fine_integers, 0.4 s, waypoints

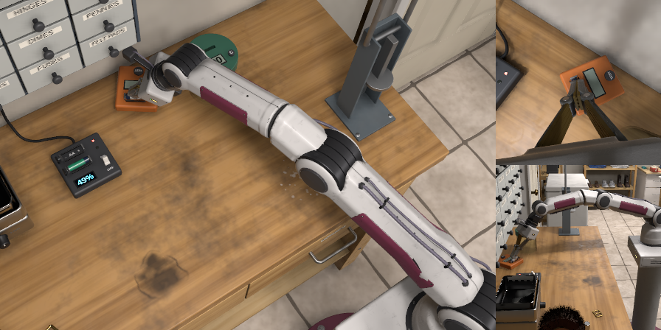R 835 282 61, 51 20 -84, 65 -73 22, 0. Camera 73 590 1319, 33 -30 -89, -56 -83 8
83458,28163,6133,27711,11603,8918,0

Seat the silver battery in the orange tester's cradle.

83491,28146,5384,27726,11553,8860,21
